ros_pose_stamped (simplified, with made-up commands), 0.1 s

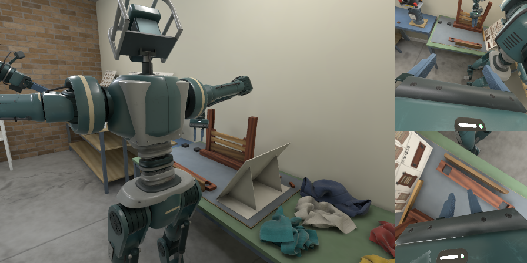R 208 -423 244, -26 28 -92, 73 68 0, 30. L 362 258 528, -3 -86 -51, -100 4 -1, 110. Base. Camera -668 383 620, 71 -65 -26, -67 -74 3
right_pose: {position: {x: 0.2080, y: -0.4226, z: 0.2445}, orientation: {x: -0.389, y: -0.900, z: -0.078, w: 0.180}}
right_gripper: {position: 0.0297}
left_pose: {position: {x: 0.3617, y: 0.2581, z: 0.5282}, orientation: {x: 0.601, y: -0.629, z: 0.343, w: 0.354}}
left_gripper: {position: 0.1100}
base: {forward: 0.0000, left: 0.0000, turn_left: 0.000}

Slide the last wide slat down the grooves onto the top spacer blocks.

right_pose: {position: {x: 0.2140, y: -0.4029, z: 0.2162}, orientation: {x: -0.300, y: -0.934, z: -0.060, w: 0.185}}
left_pose: {position: {x: 0.3624, y: 0.2580, z: 0.5281}, orientation: {x: 0.601, y: -0.629, z: 0.343, w: 0.354}}
base: {forward: -0.0001, left: 0.0000, turn_left: 0.000}
